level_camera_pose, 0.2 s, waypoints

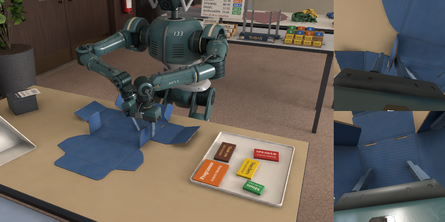R -113 692 1264, 38 90 -19, -44 0 -90, 94. L -81 659 1127, 4 99 10, -90 -1 44, 30. Base. Camera 709, 0 45 89, 100 1 0
R472673566538590481456500410094 L480665532504599510410499544030 B500500500

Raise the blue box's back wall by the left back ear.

R472675567537591482457500410096 L477665526500600504410498544000
